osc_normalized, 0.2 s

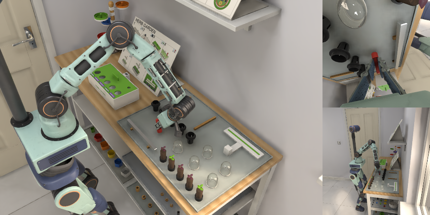R 428 -140 63, 1 57 -82, -100 1 -1, 14. Base. Camera -151 -935 1058, 44 60 -67, 80 -60 0

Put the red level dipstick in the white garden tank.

[-0.004, 0.016, 0.001, -0.233, 0.004, -0.001, 0.82, 0.000, 0.000, 0.000]
